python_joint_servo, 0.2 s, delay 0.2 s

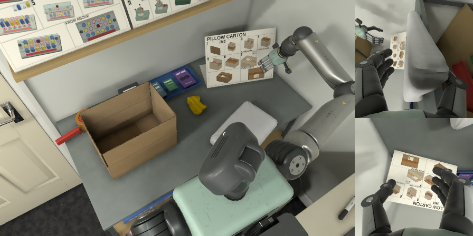R joints 141 79 -131 86 -76 -4 4, 549 -635 263, 41 -17 -90, 4 98 -17, 80, tips 0 -50 145, 23 48 147, 0 48 147, -23 48 147. L joints 20 0 -109 91 54 -18 16, 289 -311 43, 61 -79 -9, -5 8 -100, 90, tips 0 55 145, 23 -53 147, 0 -53 146, -23 -53 147. Torso joints 741. Camera -99 259 1258, 49 -27 -83, -48 -88 1
right.servo_j([2.462, 1.379, -2.287, 1.498, -1.332, -0.073, 0.064])
right.gripper.move(0.080)
right.move_thumb(0.000, -0.050, 0.145)
right.move_index(0.023, 0.048, 0.147)
right.move_middle(0.000, 0.048, 0.147)
right.move_ring(-0.023, 0.048, 0.147)
left.servo_j([0.354, -0.004, -1.905, 1.582, 0.938, -0.311, 0.276])
left.gripper.move(0.090)
left.move_thumb(0.000, 0.055, 0.145)
left.move_index(0.023, -0.053, 0.147)
left.move_middle(0.000, -0.053, 0.146)
left.move_ring(-0.023, -0.053, 0.147)
torso.move(0.741)

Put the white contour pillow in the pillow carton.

right.servo_j([2.463, 1.379, -2.287, 1.497, -1.333, -0.072, 0.064])
right.move_middle(0.000, 0.047, 0.146)
left.servo_j([0.358, -0.006, -1.907, 1.584, 0.937, -0.316, 0.277])
left.gripper.move(0.063)
left.move_thumb(0.000, 0.045, 0.145)
left.move_index(0.023, -0.035, 0.147)
left.move_middle(0.000, -0.034, 0.146)
left.move_ring(-0.023, -0.035, 0.147)
